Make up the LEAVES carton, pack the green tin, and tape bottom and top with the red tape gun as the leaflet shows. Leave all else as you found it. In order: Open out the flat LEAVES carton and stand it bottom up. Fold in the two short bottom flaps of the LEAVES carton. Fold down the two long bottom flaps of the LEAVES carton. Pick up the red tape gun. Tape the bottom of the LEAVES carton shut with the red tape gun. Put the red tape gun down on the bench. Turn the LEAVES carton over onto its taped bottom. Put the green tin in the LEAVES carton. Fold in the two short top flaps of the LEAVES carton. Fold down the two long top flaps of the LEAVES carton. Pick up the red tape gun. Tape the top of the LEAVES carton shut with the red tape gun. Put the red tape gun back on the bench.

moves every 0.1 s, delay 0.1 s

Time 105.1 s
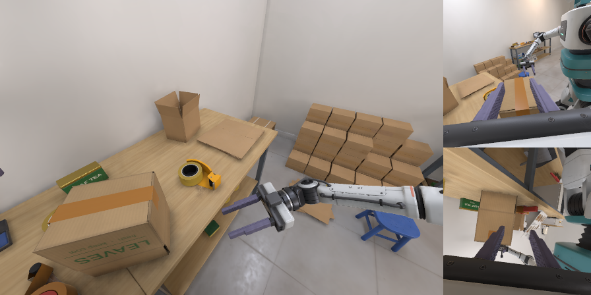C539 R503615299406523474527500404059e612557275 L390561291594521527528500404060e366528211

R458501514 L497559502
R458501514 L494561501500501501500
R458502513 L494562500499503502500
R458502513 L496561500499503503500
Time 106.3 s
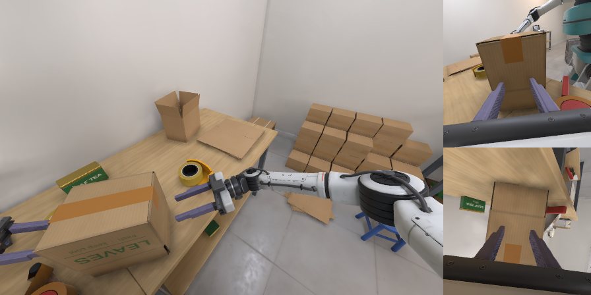C539 R464616311406523474527500404059e581565289 L389617290594522526527500404060e365549236

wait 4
L500499499
hold
L500500500
hold
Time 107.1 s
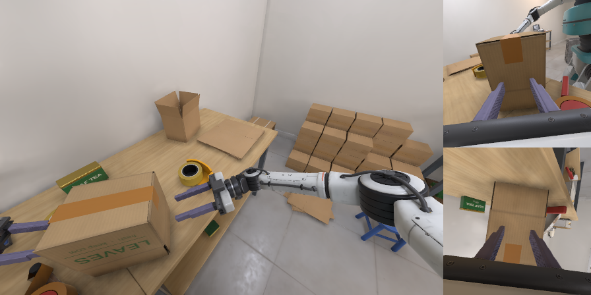C539 R464616311406523474527500404059e581565290 L389616290594522526527500404060e365549236

R494500498 L507500502
R482500493500501500500 L518500505500501500500
R476500491 L522500506
R481500494 L517500504
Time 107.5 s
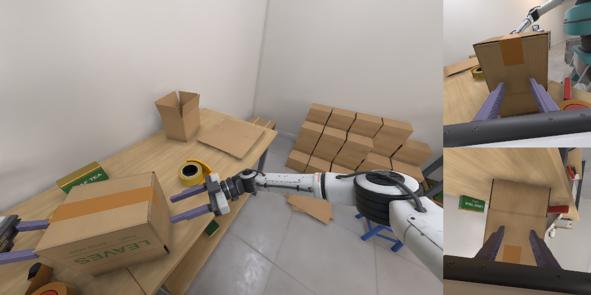C539 R458616309406523475526500403059e578566290 L395616292594522525526500403060e364547235

R487500497 L512499503
R491500498 L510500503
R494493499 L507493502
R495480500501501501500 L506480501501501500500
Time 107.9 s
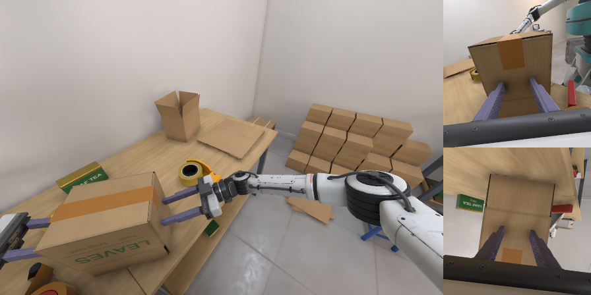C539 R455616308406523475526500403060e576566290 L399615293594523526527500404060e364545233

R496471500505501503500e507483504 L506472502505501500500
R497471500511501505500e509488502 L507473503512501501500
R497476501516500507500e512499497 L507478504518502501500
R497479502521500509500e511508495 L508480506523503502500
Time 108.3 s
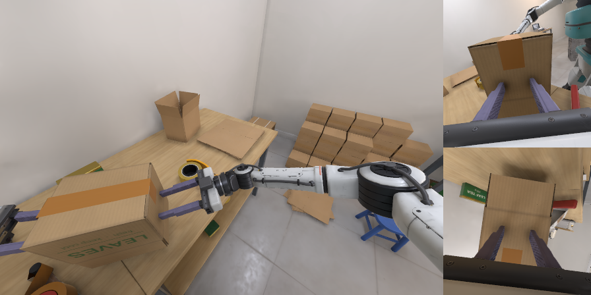C539 R455606309405521477526512404060e579561291 L399606294593522528526512404060e364541228

R498484503526500511500e512514492 L509484507528503502500
R498486502529499512500 L509487507532504503500
R498491503532498513500 L509493507535505503500
R499497503535498514500 L510498508538506504500
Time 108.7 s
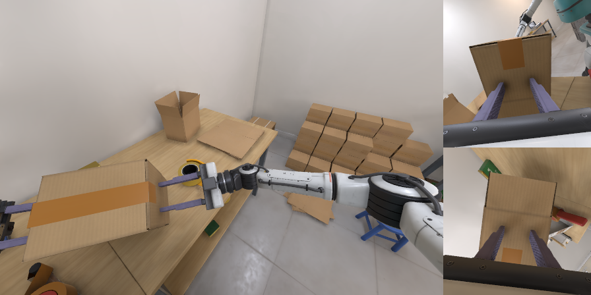C539 R456599311402512483521558421060e585569287 L401599297594512532520558421060e364540227

R499501504538497514500 L510502509540506505500
R499501504540496514500 L510503509542507506500
R499501504542495513500 L510504510544508507500
R500502504543495512500 L510504510544508508500
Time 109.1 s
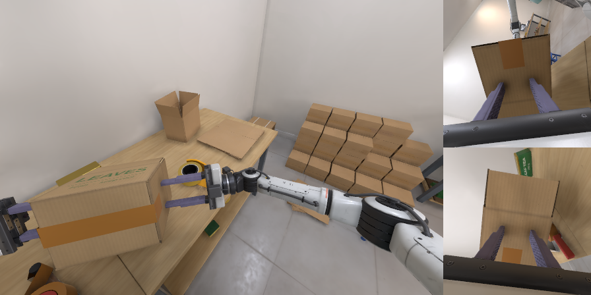C539 R458600314402502482508595469059e582580282 L403600301596501527507595469060e365547235

R500502504544494511500 L510503510544508509500
R500502505545494510500 L509503510545508510500e505510521
R500502505544495508500 L508504510544508511500
R500502504544495507500 L508503511543507512500
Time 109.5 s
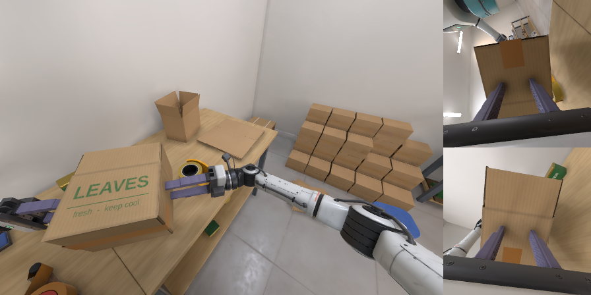C539 R460601317403501476495596527059e578584281 L404601304598501518494596527060e366551242

R501502503543495505500 L509503509541507512500
R500502503541495504500 L508503509540506512500
R500505504539496503500e500494503 L508505509538505512500
R499509503537497502500 L508509509535504511500
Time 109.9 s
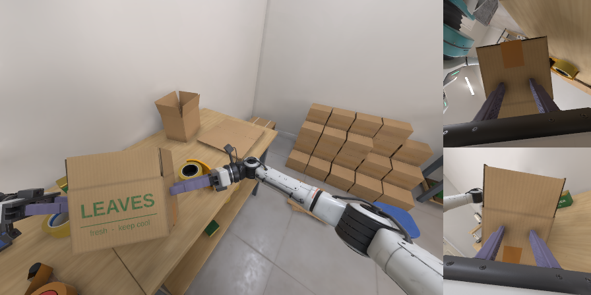C539 R463603320404511473484556581059e576583282 L406603308599512512483556581060e367552245

R499513503534498501500 L508513508532504510500
R499516502530499501500 L507518507528503510500
R498520502525500501500 L507521506524502508500
R498523501521500501500 L507523505520501506500
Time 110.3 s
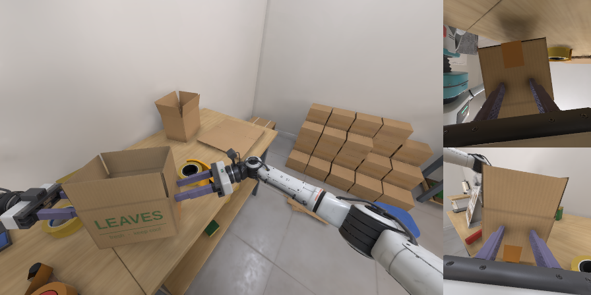C539 R464609322404520478482519597059e577583281 L407609311597520515481519596060e367552245

R497525500515500501500 L507526504514501504500
R496529499508500500500 L506530503508501503500
R501523500503500500500 L500524501
R509508501 L491509499
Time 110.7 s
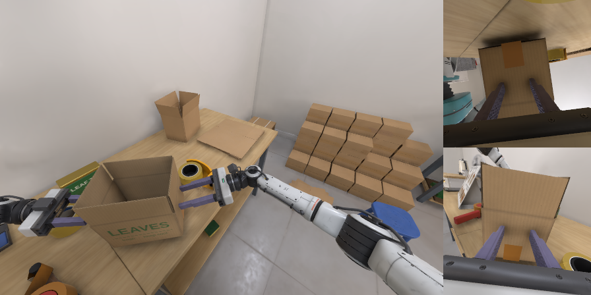C539 R465621323404523482482501598059e576588278 L407621312596523517482500598060e369557248

R519498502 L482498497
R524495504 L478495495
R518496504 L482496496e502500505
R508498502
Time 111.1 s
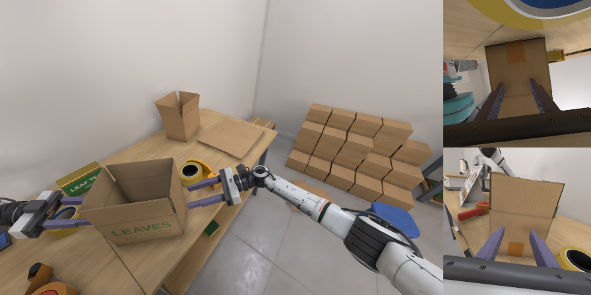C539 R472620324404522483482500598059e580588277 L400620311596523517482500598060e370560250

hold
hold
L500500500
R501500500 L495500500499498501530
R502500500 L487499499497495504500
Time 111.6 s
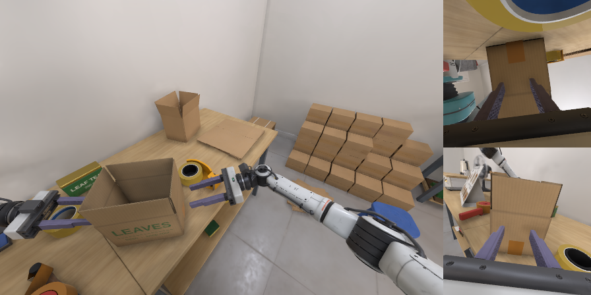C539 R473620324404522482482500598059e581588277 L399620311596523517482500598060e370559251

R505500499 L472497498493491509500
R508500499 L455495497488486515500
R510500499 L443495495484482518500
R511500499 L436494494483481520500
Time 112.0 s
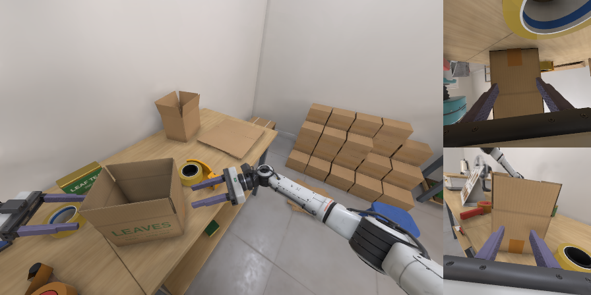C539 R476620324404522482482500598059e583588276 L384619309586542528465509593090e365549240

R511501499 L433494494483480521500
R511500499 L433493493483480521500
R511499499 L433493492483480521500
R512500500 L433493491483480521500
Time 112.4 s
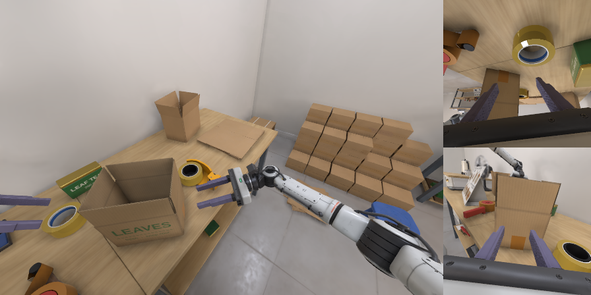C539 R480620324404522482482500598059e586588275 L358616307563569535439516577090e364542232

R511500500 L435492490483480521500
R511500499 L436492490483481520500
R510500499 L442493491485483518500
R508500500 L454495492488486515500
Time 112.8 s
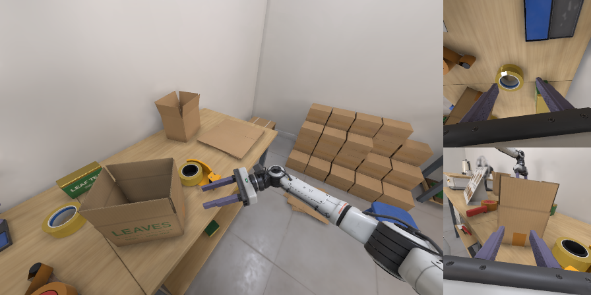C539 R485620324404522482482500598059e589588274 L329612302528592528415510551090e364541231

R506500500 L466496494491490511500
R504500499 L478497496494493507500
R502500499 L489500498496496504500
R501500500
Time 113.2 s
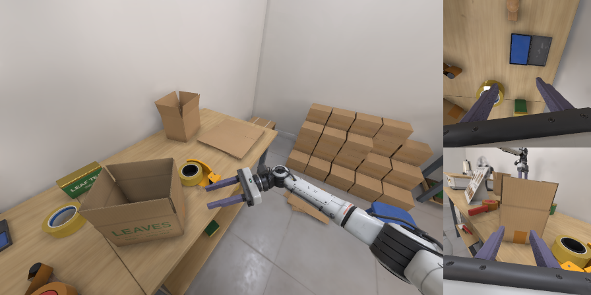C539 R488620324404522482482500598059e591588273 L314610299508598518406501535090e365542238

hold
hold
hold
hold
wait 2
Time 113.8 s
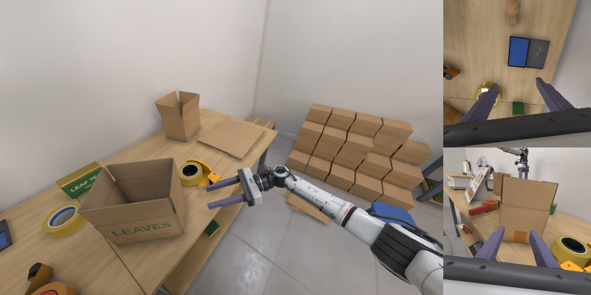C539 R488620324404522482482500598059e591588273 L313610299506598516406500534090e365543238

hold
B501500496
B505500482
B511500464
L501501503500501501500 B515499449
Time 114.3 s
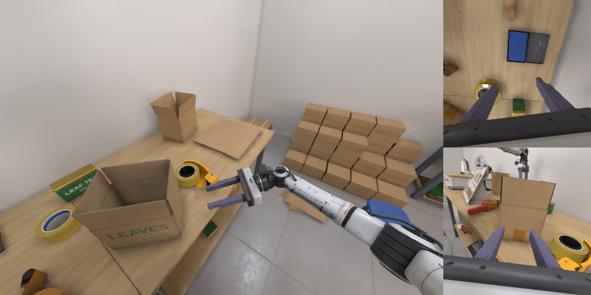C539 R488620324404522482482500598059e590588274 L313610299507598517406500534090e365543236

R502501501 L501501503 B518499442
L501499501 B518499441
B515499448
L500500500 B511499462
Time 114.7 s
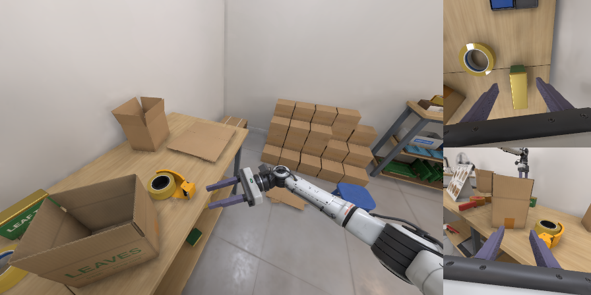C539 R489620324404522482482500598059e590587274 L313610299506598516406500535090e364543234

B506500480
R498499499 L499500497
L498500497
L499500498
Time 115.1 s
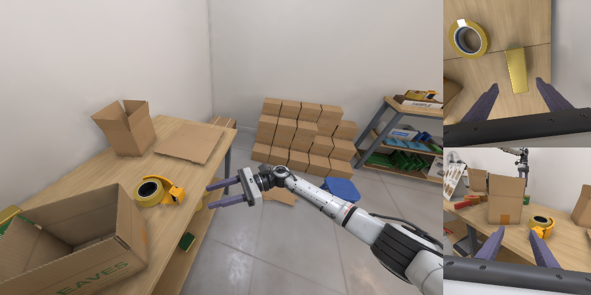C539 R488620323404522482482500598059e591588273 L313610299506599516406500535090e365543238

hold
hold
hold
L500501500
L500506500
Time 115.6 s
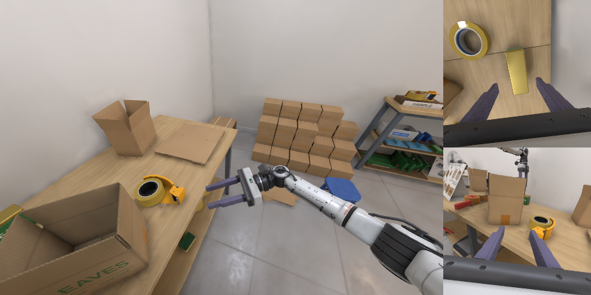C539 R488620324404522482482500598059e591588273 L313610299506598517406500535090e365542237

L500512500
L500516501
L500518501
L500516500
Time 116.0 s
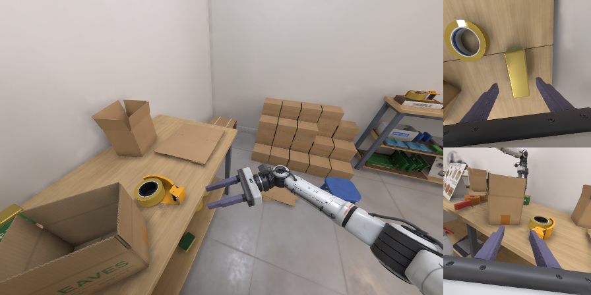C539 R488620324404522482482500598059e591588273 L313616299506598517406500535090e365543238

L500512500
L500506500
L500502500500499500500
L500500500
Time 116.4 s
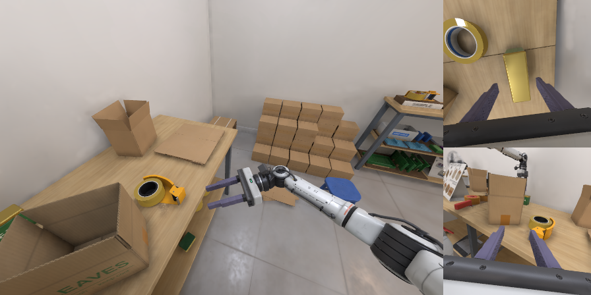C539 R488620324404522482482500598059e591588273 L313620299506598517406500535090e365544239

hold
hold
hold
L500517503
L500534506
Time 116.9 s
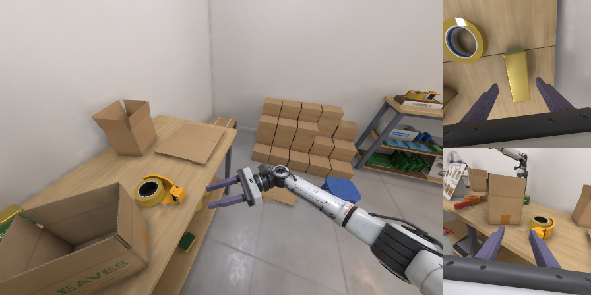C539 R488620324404522482482500598059e591588273 L312621299506598517406500534090e365544239

L499539507
L499533505
L500523503
L500513502
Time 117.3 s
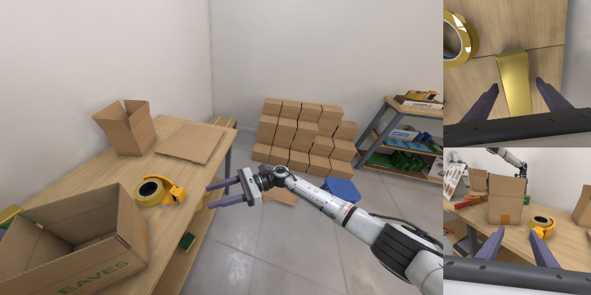C539 R488620323404522482482500598059e591588273 L313636301506598516406500534090e368551247

L500506501
L500502500
hold
L500499500500500500460
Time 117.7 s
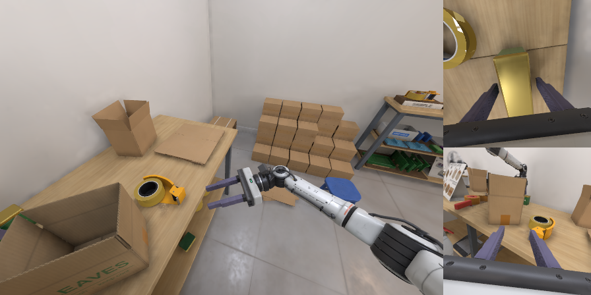C539 R488620324404522482482500598059e591588273 L313639302506598517406500534090e369554249

L500499500500500500460
L500500500500500500460
hold
hold
L500500500499500500460
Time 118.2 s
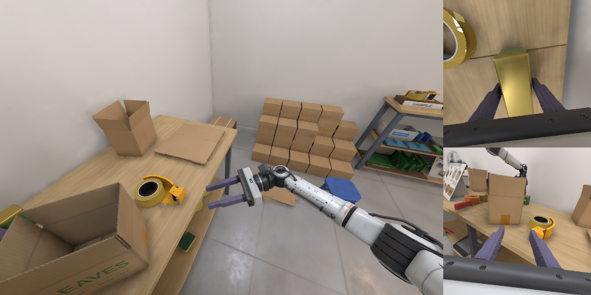C539 R488620324404522482482500598059e591588273 L313639302506598517406500534056e369554249

L500500500499500500490
L500500500500500500490
L500500500500500500490
hold
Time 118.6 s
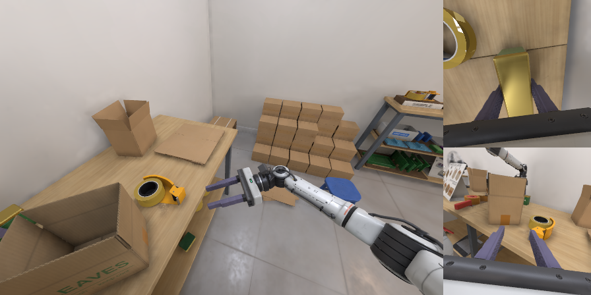C539 R488620324404522482482500598059e591588273 L313639302506598517406500534057e369554250

hold
hold
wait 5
L500490500
L500481500
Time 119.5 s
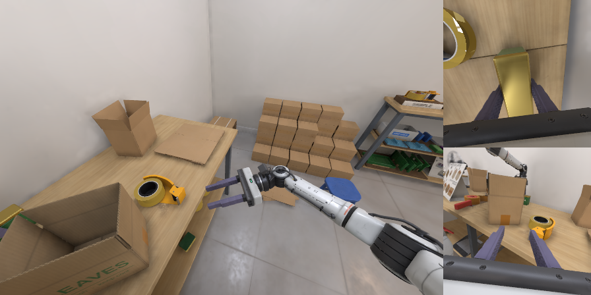C539 R488620323404522482482500598059e591588273 L313637302506599516406500534057e369553249

L500484500
L500493500
L500498500
hold
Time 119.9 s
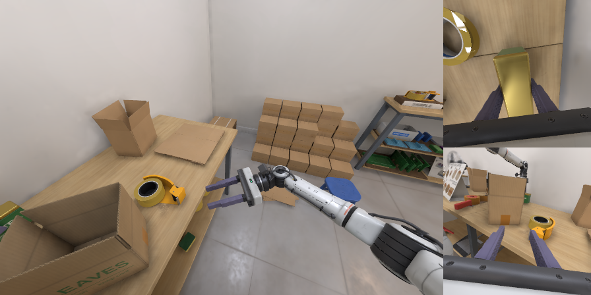C539 R488620323404522482482500598059e591588273 L313634302506599516406500534057e368551247

hold
R502499500501499499480 L507495503500501499500
R505497501503498498500 L516492508500503497500
R509493502506497497500 L530486514501505494500
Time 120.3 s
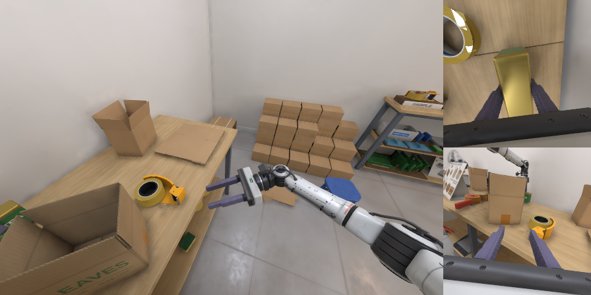C539 R489620324405524482481499598059e592587273 L315633303507598516406501535057e367551247

R513491504509495495500 L544482520501508492500
R517489505511494493500 L556477524501511490500
R519487505512493493500 L563474527502512489500
R520487505512493492500 L566474527502513489500
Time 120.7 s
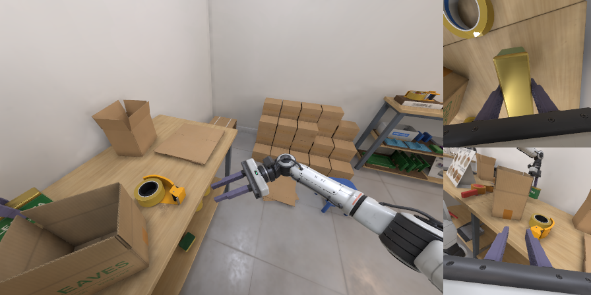C539 R495616325408534479473487595039e595582276 L335625313522596515413512548057e366547244

R520487505512493492500 L567474526502514489500
R519486506512493492500 L568474525501514490500
R520487506512492492500 L567475524501514491500
R520486506512492492500 L568475523502515492500
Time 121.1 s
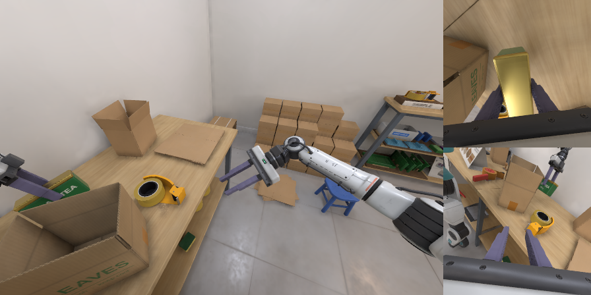C539 R504610328416549477461474588039e598573279 L364614324538592511427523565057e367547246

R519486506512493493500 L568476521503516493500e506499519
R520486506513493493500 L567475520503516495500
R520487506513493492500 L567475519503516496500
R520486507512493492500 L567476518503516497500
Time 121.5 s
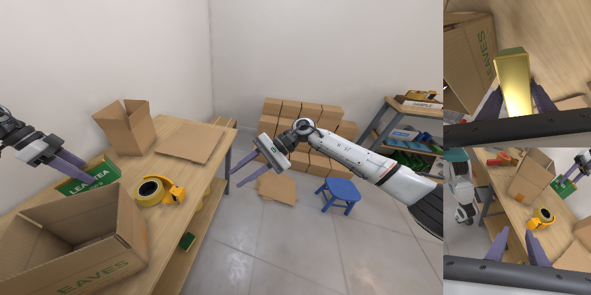C539 R512603331425562479448463577039e602565281 L394603334547588504447525581057e370547255

R520487507512493492500 L566477517504516498500
R520486507512492492500 L566476516504516500500
R520486507512492492500 L566476515504516501500
R520486508512493493500 L565475515505516503500
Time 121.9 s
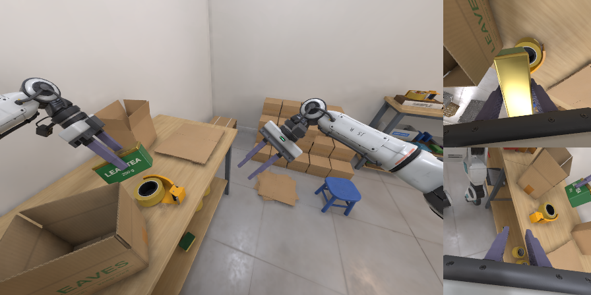C539 R522596334436576485434457561039e604555282 L427592342548588496472520594057e380547273

R520486507512493493500 L565475514505516504500
R520485507513493492500 L565474513505516505500
R520486508513493492500 L563474513506516506500
R520486508512493492500e506484497 L562474513506515507500
